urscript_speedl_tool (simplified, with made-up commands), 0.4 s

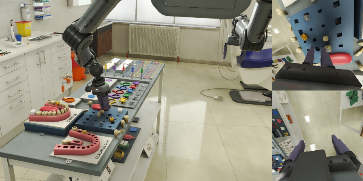R 576 385 1543, 0 100 0, 97 0 -24, 94. L -147 614 1314, 23 97 -9, -72 23 65, 25. Base. Camera 690, 1 37 93, 100 -3 0

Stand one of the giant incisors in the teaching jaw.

right: speedl(in_tool([0.000, 0.000, 0.000, 0.00, 0.00, 0.00]), a=5)
right: rq_move(0)
left: speedl(in_tool([-0.149, 0.018, 0.006, 0.12, -0.11, 1.25]), a=5)
left: rq_move(187)
set_base([0.000, 0.000, 0.000])
